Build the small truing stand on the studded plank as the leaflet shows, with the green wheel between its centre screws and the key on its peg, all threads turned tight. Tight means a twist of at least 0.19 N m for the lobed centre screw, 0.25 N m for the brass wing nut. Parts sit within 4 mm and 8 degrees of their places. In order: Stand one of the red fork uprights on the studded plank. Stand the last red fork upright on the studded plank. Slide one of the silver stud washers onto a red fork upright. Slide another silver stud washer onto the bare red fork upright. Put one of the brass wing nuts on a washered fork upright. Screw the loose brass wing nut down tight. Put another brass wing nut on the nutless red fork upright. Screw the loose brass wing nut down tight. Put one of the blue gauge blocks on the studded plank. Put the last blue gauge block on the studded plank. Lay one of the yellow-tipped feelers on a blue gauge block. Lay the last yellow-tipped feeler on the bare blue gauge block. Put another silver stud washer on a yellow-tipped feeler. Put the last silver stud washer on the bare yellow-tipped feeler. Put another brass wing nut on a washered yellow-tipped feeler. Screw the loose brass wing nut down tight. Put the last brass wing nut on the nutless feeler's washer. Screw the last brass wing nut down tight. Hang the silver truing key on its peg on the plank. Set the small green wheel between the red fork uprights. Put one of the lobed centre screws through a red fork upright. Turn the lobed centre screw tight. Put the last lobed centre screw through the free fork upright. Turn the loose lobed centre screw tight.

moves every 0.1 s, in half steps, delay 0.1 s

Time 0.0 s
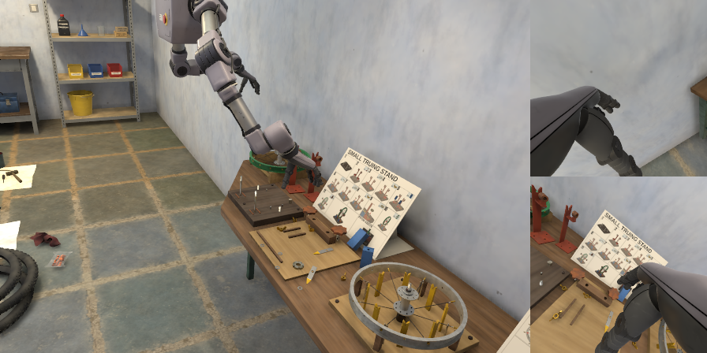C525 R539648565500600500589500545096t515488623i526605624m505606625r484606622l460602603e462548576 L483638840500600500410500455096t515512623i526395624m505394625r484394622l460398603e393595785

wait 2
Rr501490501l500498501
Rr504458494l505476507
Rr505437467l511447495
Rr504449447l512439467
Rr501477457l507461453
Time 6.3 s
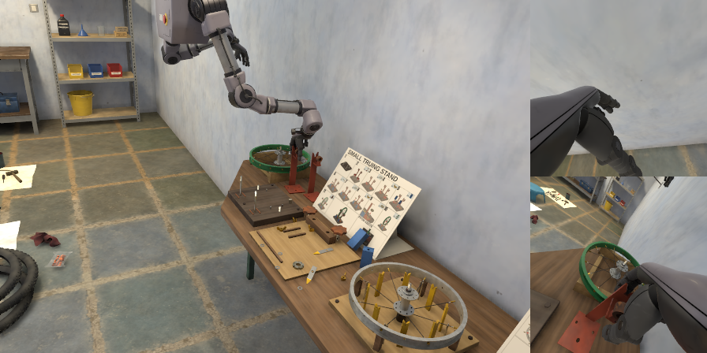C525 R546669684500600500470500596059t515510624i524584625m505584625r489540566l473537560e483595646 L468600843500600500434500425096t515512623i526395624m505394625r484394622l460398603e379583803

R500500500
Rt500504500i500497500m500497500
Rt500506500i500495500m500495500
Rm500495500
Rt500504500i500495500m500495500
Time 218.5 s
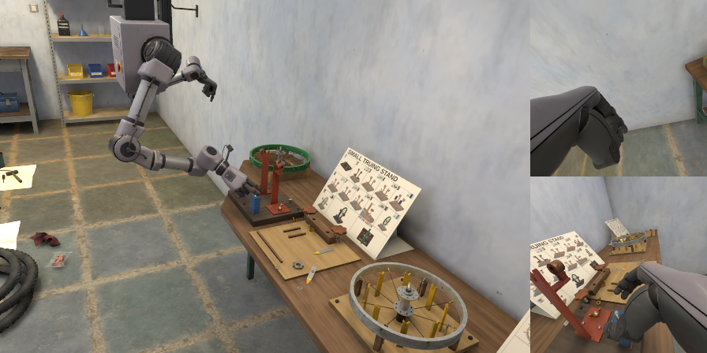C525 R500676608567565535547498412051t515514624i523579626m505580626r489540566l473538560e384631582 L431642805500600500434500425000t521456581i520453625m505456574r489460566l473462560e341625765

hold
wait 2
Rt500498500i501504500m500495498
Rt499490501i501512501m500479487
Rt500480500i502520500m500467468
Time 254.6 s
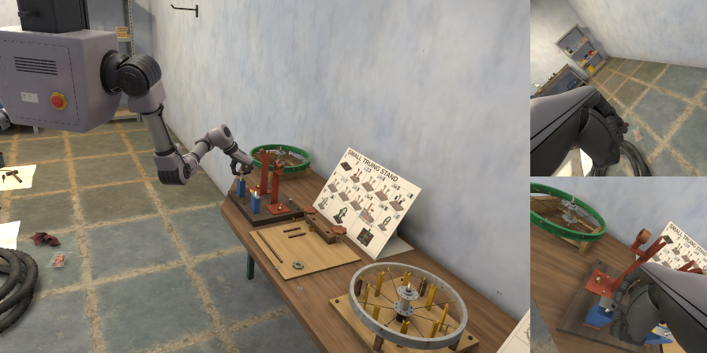C525 R486680641498600502596502528004t515532608i522555611m505545563r488543556l472540551e432639558 L277642668500600500518500402000t521456581i520453625m505456574r489460566l473462560e253625573

R502504499
R504506498
R502506499
hold
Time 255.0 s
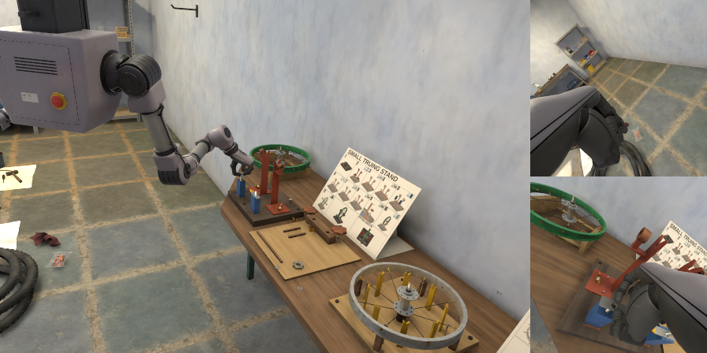C525 R487681641498600502596502528004t515532608i522555611m505545563r488543556l472540551e433639557 L277642668500600500518500402000t521456581i520453625m505456574r489460566l473462560e253625573

R500504500
R500504500
R500506500
R500504500
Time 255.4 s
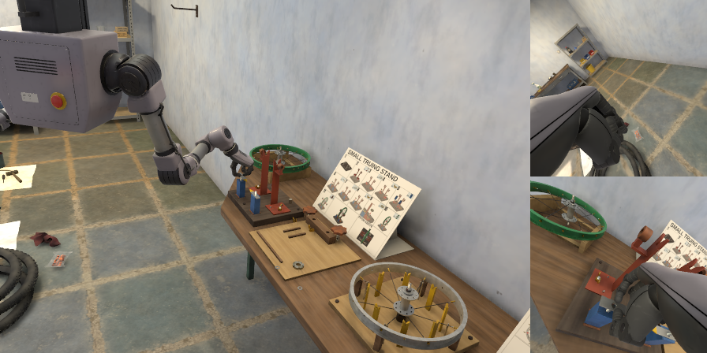C525 R487681641498600502596502527004t515532608i522555611m505545563r488543556l472540551e433639557 L277642668500600500518500402000t521456581i520453625m505456574r489460566l473462560e253625573

R500504500
hold
hold
Rt501509496i499492495
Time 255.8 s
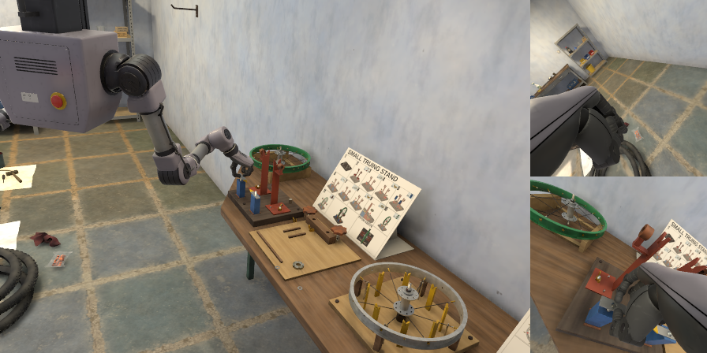C525 R487682641498600502596502527004t515532608i522555611m505545563r488543556l472540551e432639557 L277642668500600500518500402000t521456581i520453625m505456574r489460566l473462560e253625573

R500500500
R500506500
R500514500
R498518501
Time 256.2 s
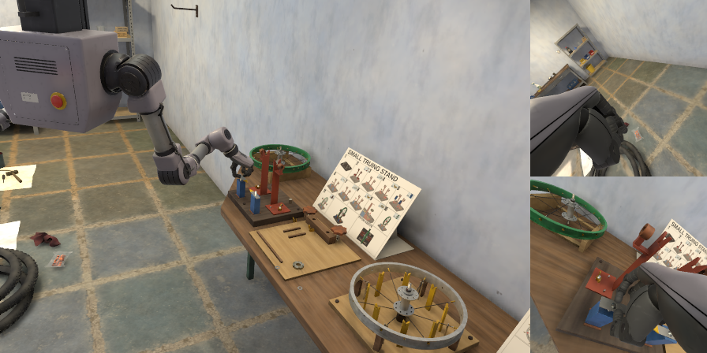C525 R487683641498600502596502527004t514531608i522555611m505545563r488543556l472540551e432639557 L277642668500600500518500402000t521456581i520453625m505456574r489460566l473462560e253625573

R498518501t502507497i500493497
Rt501503499i500498499
Rt500499500i500501500
hold
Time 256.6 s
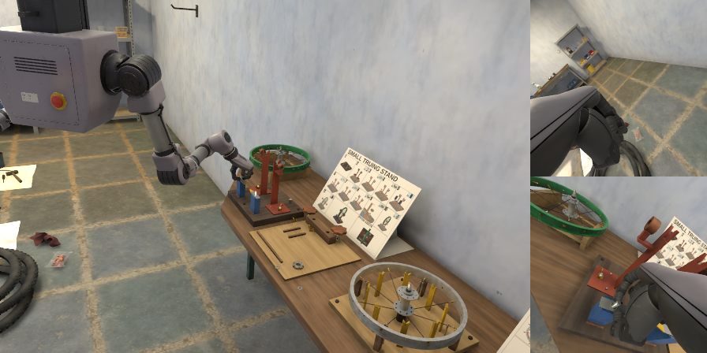C525 R486686641498600502596502528004t514531609i522555611m505545563r488543556l472540551e432640557 L277642668500600500518500402000t521456581i520453625m505456574r489460566l473462560e253625573

Rt500499500i500501500
Rt500498500i500501500
Rt500496500i500503500
Rt500494500i501509499m500499503r500499503l500499502
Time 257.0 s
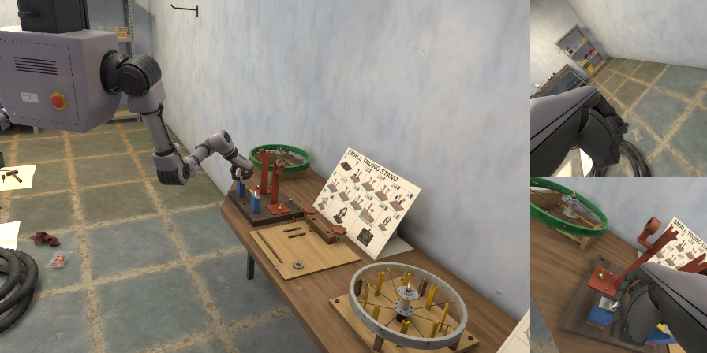C525 R486686641498600502596502528006t514530609i522557611m505545563r488543556l472540551e432640557 L277642668500600500518500402000t521456581i520453625m505456574r489460566l473462560e253625573

Rt501495500i501510499m500499506r500498506l500499504
Rt501498500i501506499r500497507l500499504
Rt501501500m500500506r500499505l500499505
R500492500t501502500m500500505r500500504l500499504
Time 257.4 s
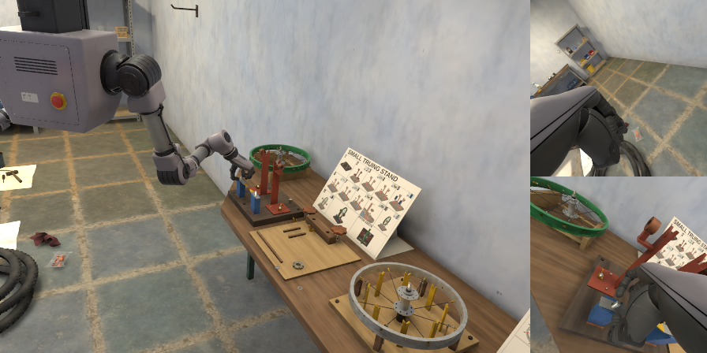C525 R486686641498600502596502527015t515525608i523566610m505544569r489540563l473539555e432640557 L277642668500600500518500402000t521456581i520453625m505456574r489460566l473462560e253625573

R500480500m500499505r500500503l500499504
R500468500
R500462500t500501500
R500474500
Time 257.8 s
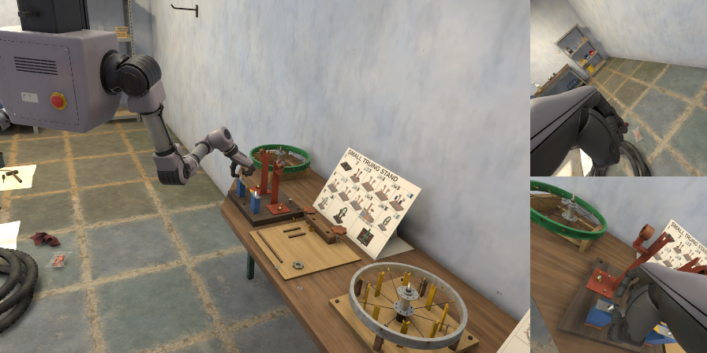C525 R486681641498600503596502527013t516527608i523566610m505543574r489540566l473538559e432639557 L277642668500600500518500402000t521456581i520453625m505456574r489460566l473462560e253625573

R500490500
R500500500
hold
R500504500
R500524500
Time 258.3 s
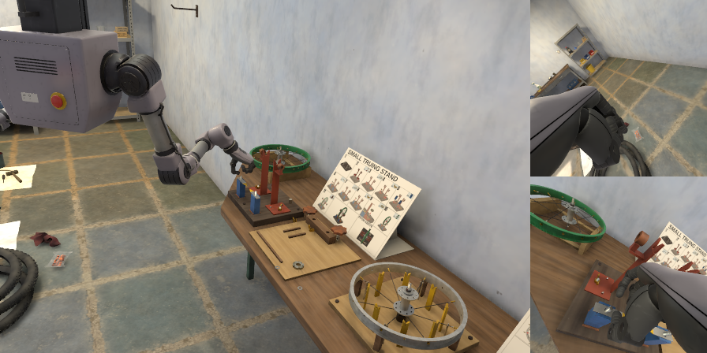C525 R486679641498600503596502527012t516527608i523566610m505543574r489540566l473538559e433639558 L277642668500600500518500402000t521456581i520453625m505456574r489460566l473462560e253625573

R500544500
R503542501
R504524500
R506510504
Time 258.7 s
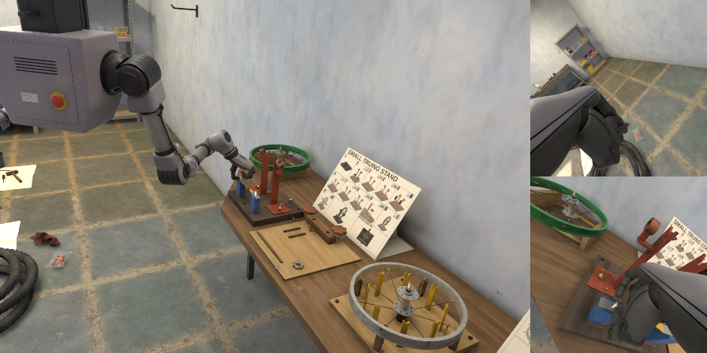C525 R487686642498600502596502528012t516527608i523566610m505543574r489540566l473538559e432639558 L277642668500600500518500402000t521456581i520453625m505456574r489460566l473462560e253625573

R505504502
R505502502
R505502502
hold
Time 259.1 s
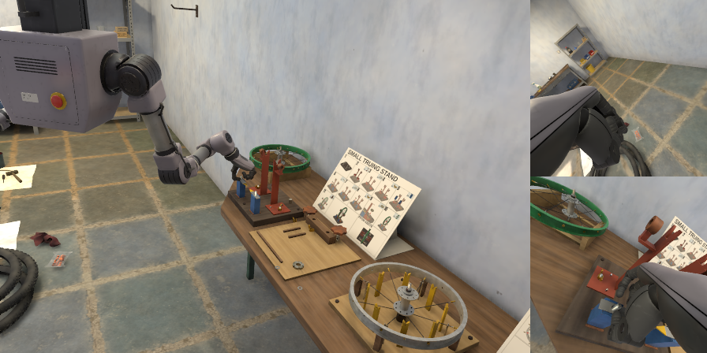C525 R488686642497600502596502528014t515526608i523566610m505543574r489540566l473538559e433639558 L277642668500600500518500402000t521456581i520453625m505456574r489460566l473462560e253625573

R503500501
R497496499
R494488496t501503500
R491468495
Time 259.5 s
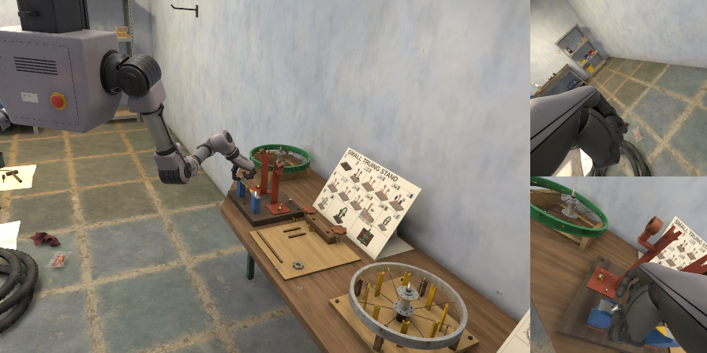C525 R487685642498600503596502528012t515527609i523566610m505543574r489540566l473538559e433639558 L277642668500600500518500402000t521456581i520453625m505456574r489460566l473462560e253625573

R494454496t500501500
R497464499t500499500
R500484500
hold
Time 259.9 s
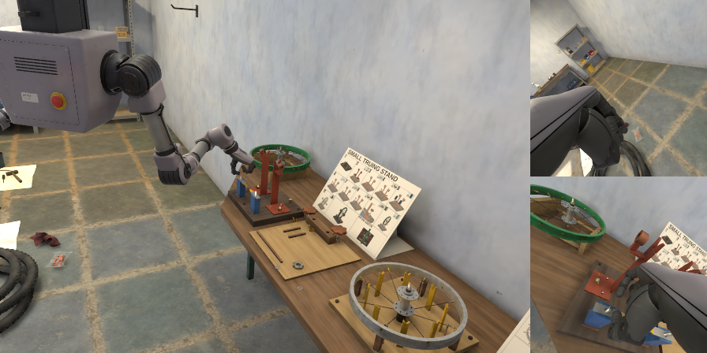C525 R486679641498600503596502527012t516527608i523566610m505543574r489540566l473538559e433639558 L277642668500600500518500402000t521456581i520453625m505456574r489460566l473462560e253625573

hold
R501496469500510500500
R505492434500524500500
R508492402500534500500
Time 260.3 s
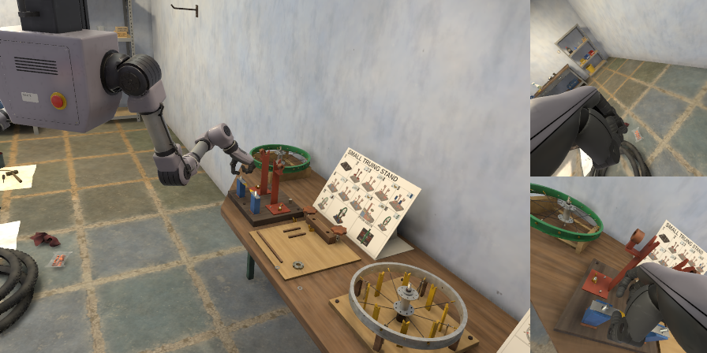C525 R487678635498600503598502520013t516527608i523566610m505543574r489540566l473538559e433640553 L277642668500600500518500402000t521456581i520453625m505456574r489460566l473462560e253625573

R512494391499538498500
R515498383497542499500
R520504381498544501500
R526510385498544501500
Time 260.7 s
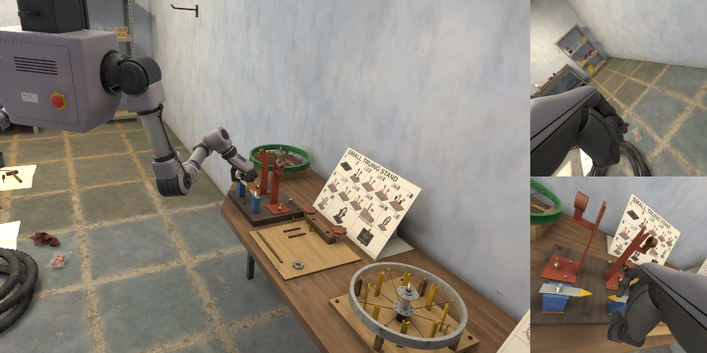C525 R489677615499600503600501495013t516527608i523566610m505543574r489540566l473538559e436641540 L277642668500600500518500402000t521456581i520453625m505456574r489460566l473462560e253624573

R530516387498542501500
R534524388497542499500
R538530390497542499500
R541534393498544501500
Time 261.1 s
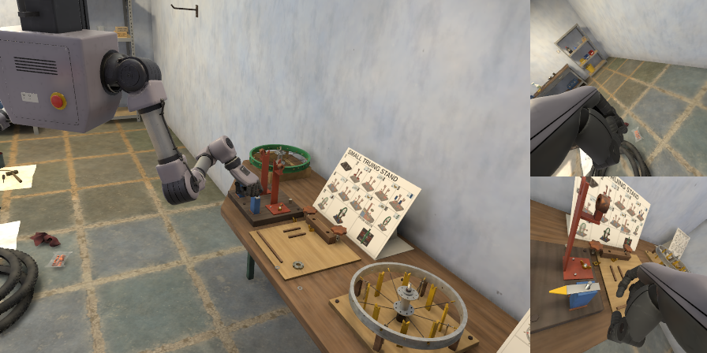C525 R496682589500600503593501462013t516527608i523566610m505543574r489540566l473538559e447635519 L277642668500600500518500402000t521456581i520453625m505456574r489460566l473462560e253624573

R542534395498544501500
R542536395496542502500
R540534396496542502500
R541536393498542501500
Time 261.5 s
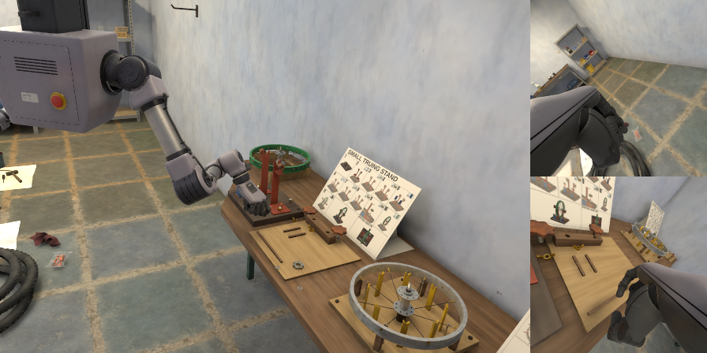C525 R504688571500600502580501440013t516527608i523566610m505543574r489540566l473538559e456628509 L277642668500600500518500402000t521456581i520453625m505456574r489460566l473462560e253624573

R543536392498544501500
R540536396498542501500
R540534396498542501500
R541534393498542501500
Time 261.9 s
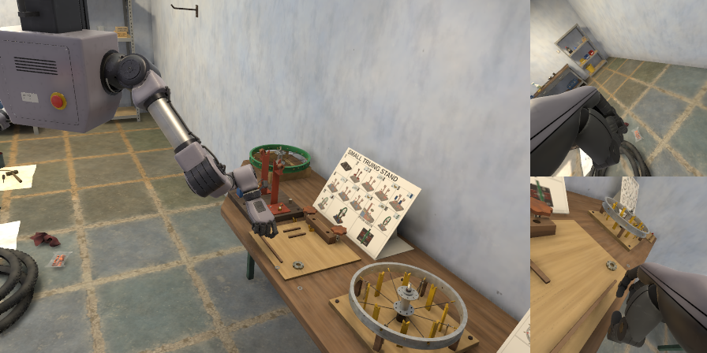C525 R513697546500600501555501416013t516527608i523566610m505543574r489540566l473538559e469613499 L277642668500600500518500402000t521456581i520453625m505456574r489460566l473462560e253624573

R541532398498542501500
R537530408500538500500
R528524426500530500500
R517514455498518501500
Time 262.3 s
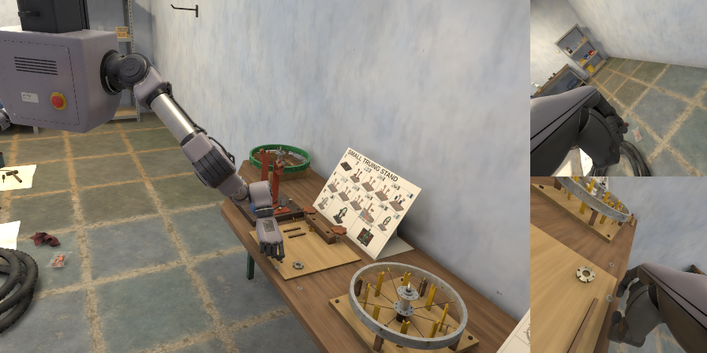C525 R520703527500600501531501405013t516527608i523566610m505543574r489540566l473538559e473606497 L277642668500600500518500402000t521456581i520453625m505456574r489460566l473462560e253624573

hold
hold
R498500501
hold
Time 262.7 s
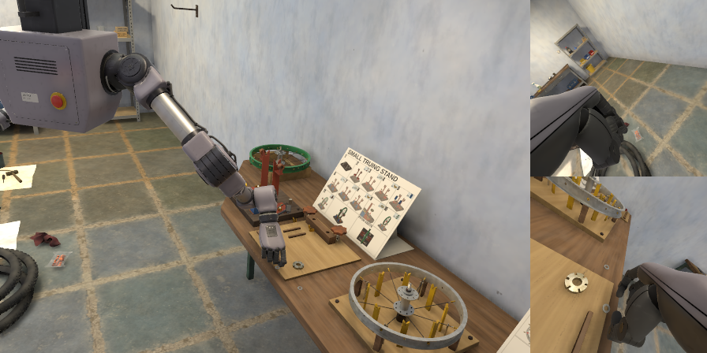C525 R521704525500600500528500404013t516527608i523566610m505543574r489540566l473538559e474606498 L277642668500600500518500402000t521456581i520453625m505456574r489460566l473462560e253625573

hold
hold
R498502501
hold
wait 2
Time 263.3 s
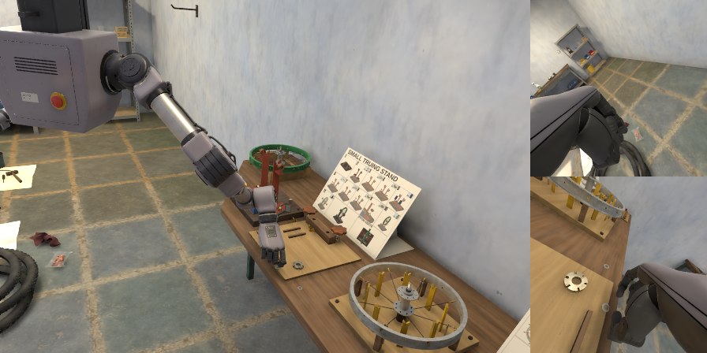C525 R521704525500600500528500404013t516527608i523566610m505543574r489540566l473538559e473607498 L277642668500600500518500402000t521456581i520453625m505456574r489460566l473462560e253625573

R508514503
R513530505
R509532505
R503524503
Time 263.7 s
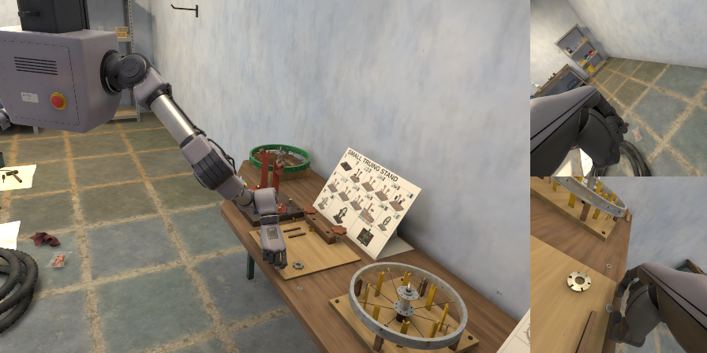C525 R522707526499600500528500404013t516527608i523566610m505543574r489540566l473538559e471611500 L277642668500600500518500402000t521456581i520453625m505456574r489460566l473462560e253625573

R500514500
R500510500
hold
hold
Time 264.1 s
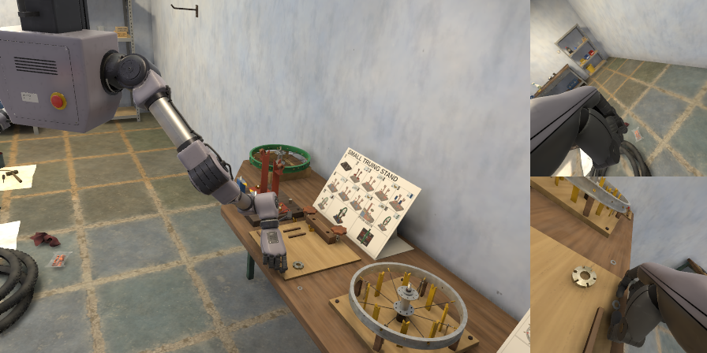C525 R523710526500600500528500404012t516527608i523566609m505543574r489540566l473538559e468615502 L277642668500600500518500402000t521456581i520453625m505456574r489460566l473462560e253625573

Rt500502500i500499500
Rt500505500i500496500
hold
Ri500496500
Ri500496500
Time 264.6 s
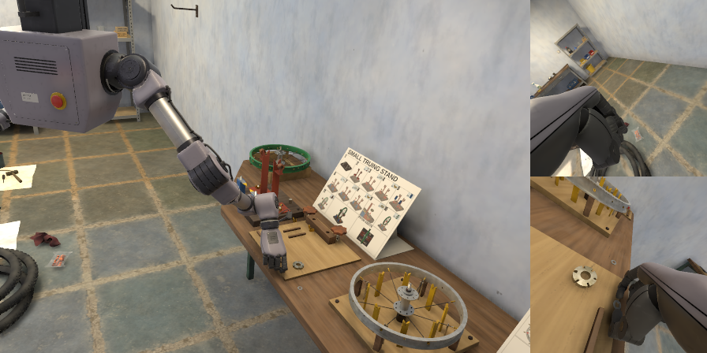C525 R523710526500600500528500404007t516531608i522563609m505543574r489540566l473538559e468615502 L277642668500600500518500402000t521456581i520453625m505456574r489460566l473462560e253625573

Rt500501500i500496500
Rt500502500i500496500
Rt500503500
Rt500499500i500501500
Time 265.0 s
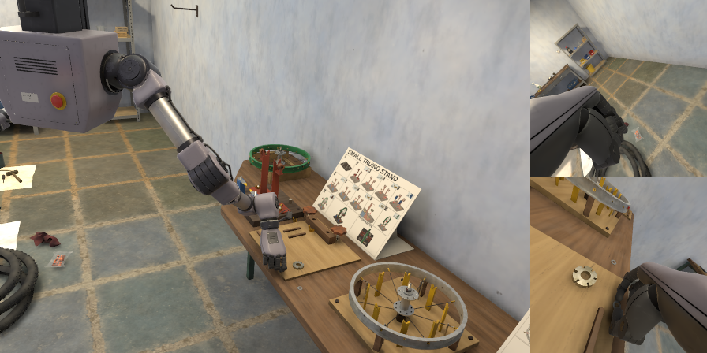C525 R523710526500600500528500404003t516533608i522558609m505543574r489540566l473538559e468615502 L277642668500600500518500402000t521456581i520453625m505456574r489460566l473462560e253625573

Rt500501499i500498499m500500499r500500499
Rt501503499i500496498m500500497r500500497l500500497
R500492500t500504499
R500484500m500500497r500500497
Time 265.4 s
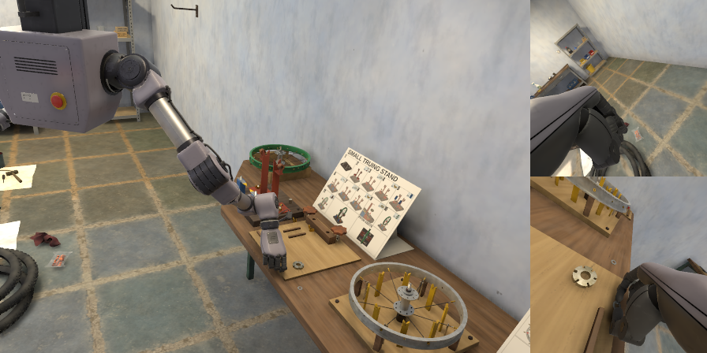C525 R523710526500600500528500404003t516533608i522558609m505543573r489540565l473538559e468615502 L277642668500600500518500402000t521456581i520453625m505456574r489460566l473462560e253625573

R502468499m500500497r500500497l500500498
R499462498i500496498m500500497l500500498
R500470500m500500497r500500497l500500498
hold
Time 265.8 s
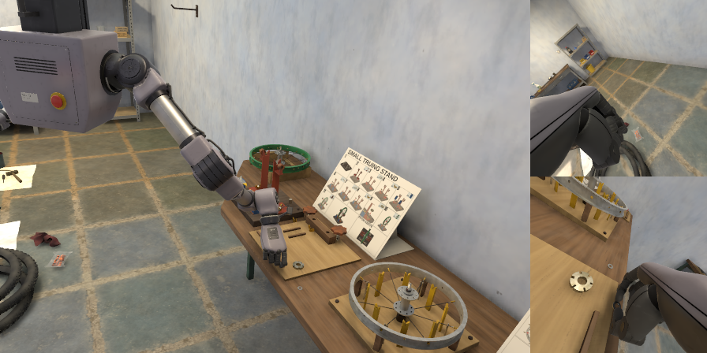C525 R523704526500600500528500404003t515533608i522558609m505543569r489540561l473538555e473607499 L277642668500600500518500402000t521456581i520453625m505456574r489460566l473462560e253625573

Rm500500497r500501498l500501498
hold
R500498504500498500500
R494490529502488499500t502505498m500501499r500501499l500501499
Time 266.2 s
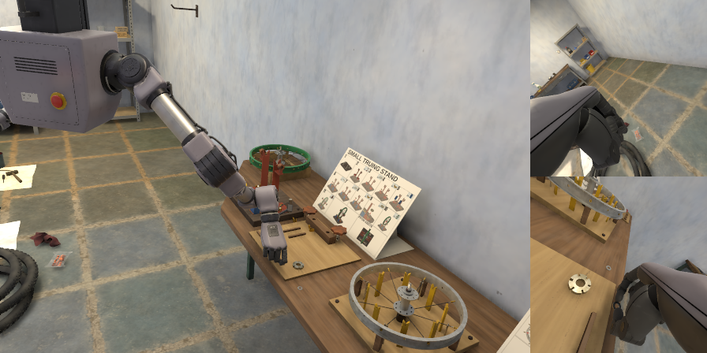C525 R523704526500600500528500404003t515533608i522558609m505543565r488541558l473539553e474607499 L277642668500600500518500402000t521456581i520453625m505456574r489460566l473462560e253625573

R485482558502474499500
R477474585500464500500
R474470602500456500500
R474468611503454501500
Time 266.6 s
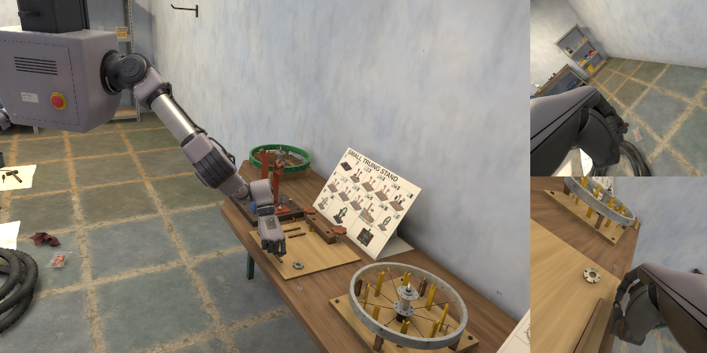C525 R520700536500600500543500410003t516533608i522558609m505544565r488542558l472540552e472609499 L277642668500600500518500402000t521456581i520453625m505456574r489460566l473462560e253625573

R472468612503452501500
R471466610500452500500
R472466612500452500500
R472466612503452501500
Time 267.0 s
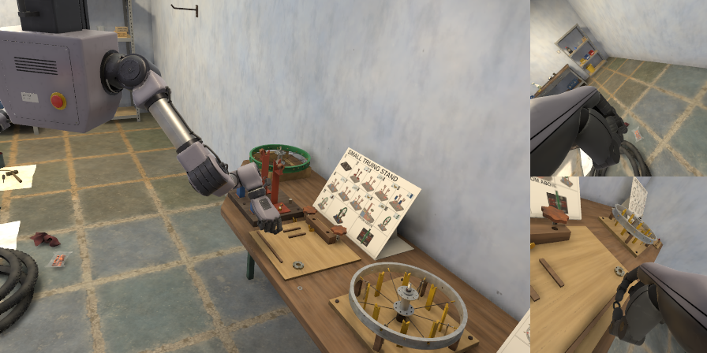C525 R514692561499600500573501431003t516533608i522558609m505544565r488542558l472540552e465620507 L277642668500600500518500402000t521456581i520453625m505456574r489460566l473462560e253625573

R474468611503452501500
R471466610502452499500
R471468610500454500500
R473468609501454502500
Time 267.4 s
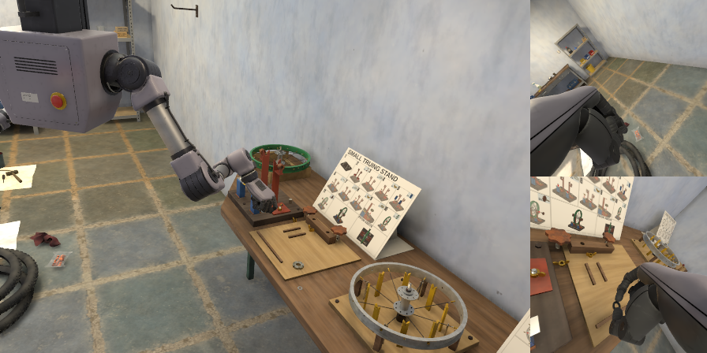C525 R509686581498600501590502456003t516533608i522558609m505544565r488542558l472540552e459628515 L277642668500600500518500402000t521456581i520453625m505456574r489460566l473462560e253625573

R474468607503454501500
R476470592503460501500
R480478577500468500500
R490494544500482500500
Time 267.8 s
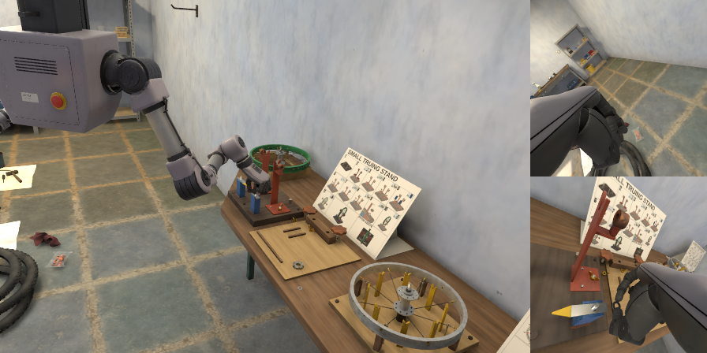C525 R503680603497600501599503486003t516533608i522558609m505544565r488542558l472540552e452634528 L277642668500600500518500402000t521456581i520453625m505456574r489460566l473462560e253625573

R495506518
R499510498
hold
hold
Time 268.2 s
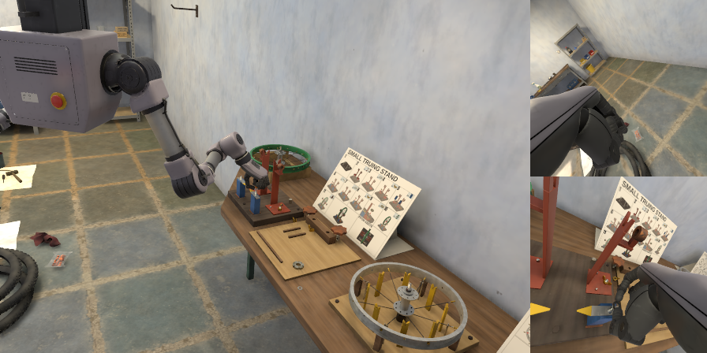C525 R502680608497600500600503494003t516533608i522558609m505544565r488542558l472540552e450636532 L277642668500600500518500402000t521456581i520453625m505456574r489460566l473462560e253625573

hold
R500506500
R501510502
R501508502
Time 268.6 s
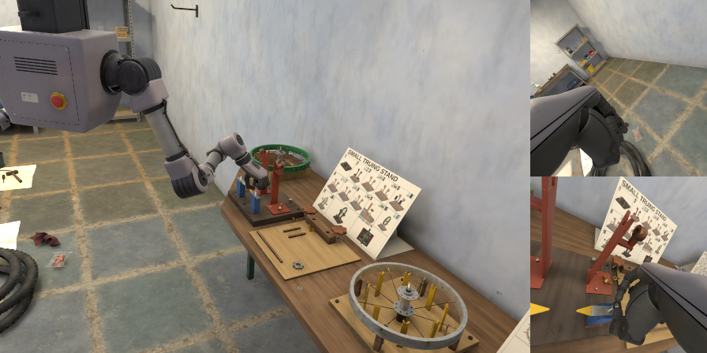C525 R502680608497600500600503494003t516533608i522558609m505544565r488542558l472540552e450636532 L277642668500600500518500402000t521456581i520453625m505456574r489460566l473462560e253625573

R501506502
R500506500
R500506500
R500506500
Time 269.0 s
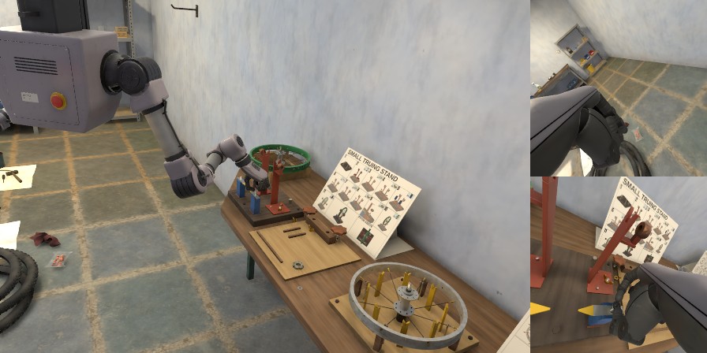C525 R502682609497600500600503494003t516533608i522558609m505544565r488542558l472540552e449636533 L277642668500600500518500402000t521456581i520453625m505456574r489460566l473462560e253625573

R500506500
R500504500
hold
hold
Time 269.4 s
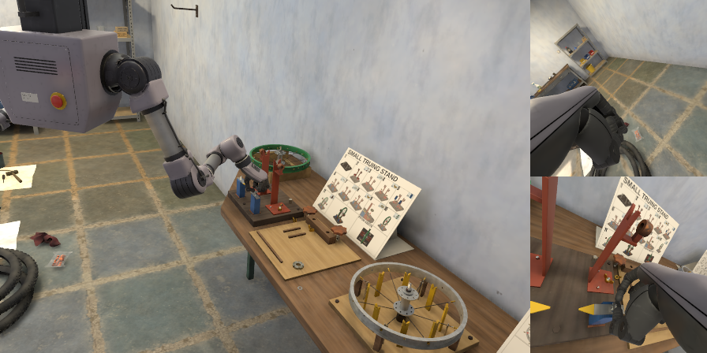C525 R502683608497600500600503494003t516533608i522558609m505544565r488542558l472540552e449636533 L277642668500600500518500402000t521456581i520453625m505456574r489460566l473462560e253625573

R500508500500498500500i500496499m500500501r500500501l500500501
R500514500t501504498i500497499
R500512500t500501500i500499500
Rt500499500i500500499m500500499r500500499l500500499
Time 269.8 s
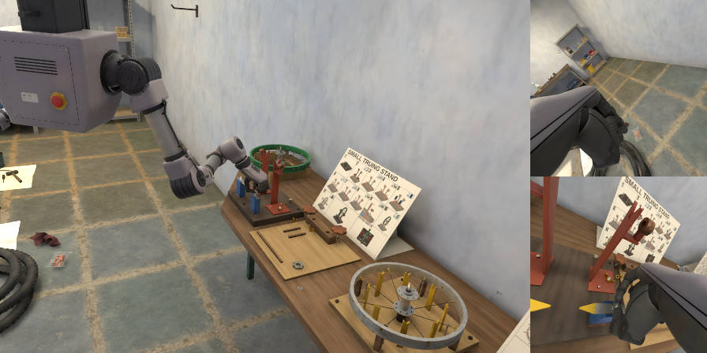C525 R502684608497600500600503495003t516533608i522558610m505544565r488542558l472540553e448637533 L277642668500600500518500402000t521456581i520453625m505456574r489460566l473462560e253625573

Ri500501499m500500499r500500499l500500499
Rt500498500i500502500
Ri500502500
Rt500496500i500505500m500499504r500499503l500499503
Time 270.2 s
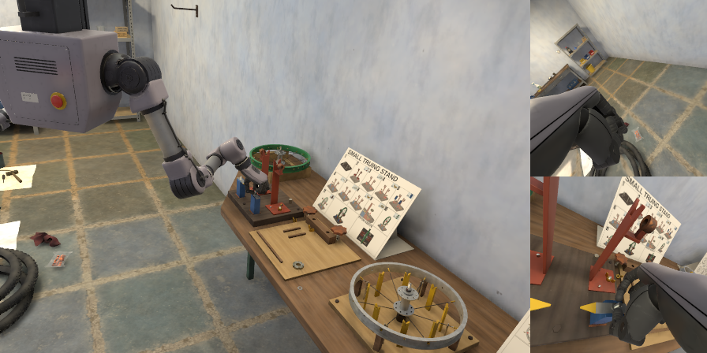C525 R502685608497600500600503495005t516532608i522559609m505544565r488542558l472540552e448637533 L277642668500600500518500402000t521456581i520453625m505456574r489460566l473462560e253625573

Ri501505500m500500506r500499505l500499504
Rm500499507r500499506l500499505
Rm500500505r500499505l500499504
Rm500500504l500499503
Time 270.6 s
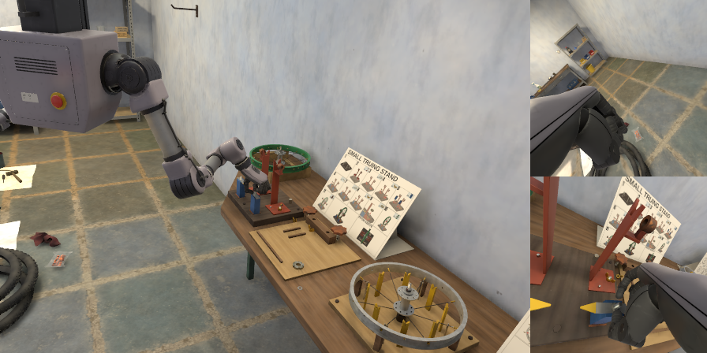C525 R502685608497600500600503495010t516528608i522564609m505543571r489541563l473538557e448637533 L277642668500600500518500402000t521456581i520453625m505456574r489460566l473462560e253625573

R500490500r500500502
R500480500l500500501
R500470500r500500501
R500470500
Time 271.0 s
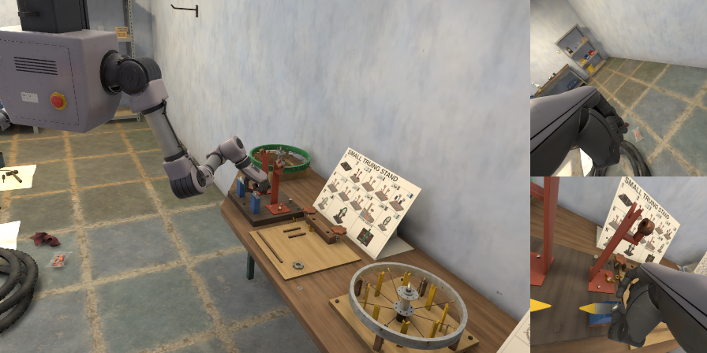C525 R502682608497600500600503495011t515528608i522564609m505543574r489540566l473538559e449636532 L277642668500600500518500402000t521456581i520453625m505456574r489460566l473462560e253625573

R500480500
hold
R500498500
hold
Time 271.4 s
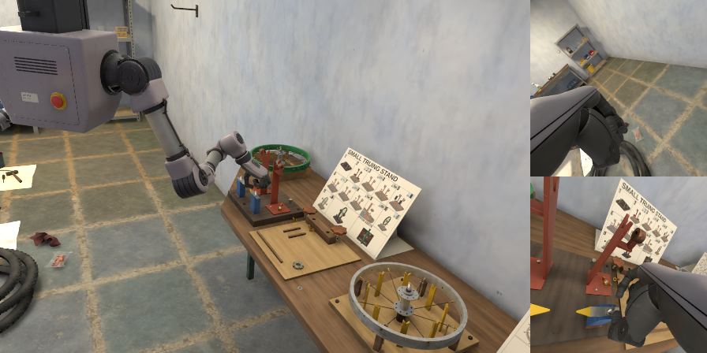C525 R502678608497600500600503495011t515528608i522564609m505543574r489540566l473538559e450636532 L277642668500600500518500402000t521456581i520453625m505456574r489460566l473462560e253625573

hold
hold
R510508473500504500500t500499500i500502500
R520514447500508500500
R530522416499510498500
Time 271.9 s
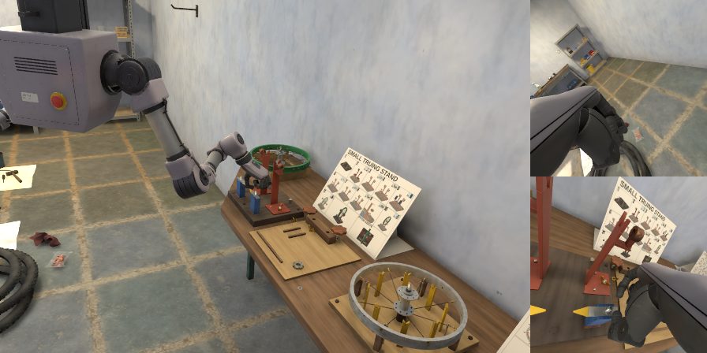C525 R504680604497600500600503492012t515527608i523566609m505543574r489540566l473538559e453634527 L277642668500600500518500402000t521456581i520453625m505456574r489460566l473462560e253625573

R534524405499510498500
R536526400500512500500
R537524399500512500500
R536524400500512500500
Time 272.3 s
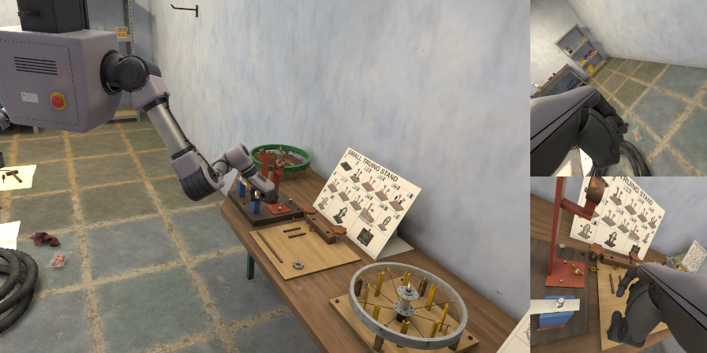C525 R511685584498600501599502484013t515527608i523566609m505543574r489540566l473538559e463623509 L277642668500600500518500402000t521456581i520453625m505456574r489460566l473462560e253624573

R537526397500512500500
R536526400500512500500
R537526397500512500500
R536526400500512500500
